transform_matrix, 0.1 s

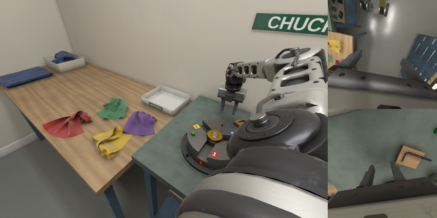R 206 -741 920, -6 -5 -100, -100 -3 6, 45. L 357 188 1307, 0 0 -100, 0 100 0, 110. Base. Head -53 36. Camera 93 -70 1358, 49 -65 -58, -79 -61 0
right matrix: 0.035 -0.998 -0.058 0.206 -0.998 -0.032 -0.054 -0.741 0.052 0.060 -0.997 0.920; gripper: 0.045
left matrix: -1.000 -0.002 0.000 0.357 -0.002 1.000 -0.001 0.188 0.000 -0.001 -1.000 1.307; gripper: 0.110
base: 0.000 0.000 0.000
head: -0.919 0.621

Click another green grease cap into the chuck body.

right matrix: -0.242 -0.968 -0.066 0.145 -0.967 0.246 -0.063 -0.764 0.077 0.048 -0.996 0.917
head: -0.918 0.620
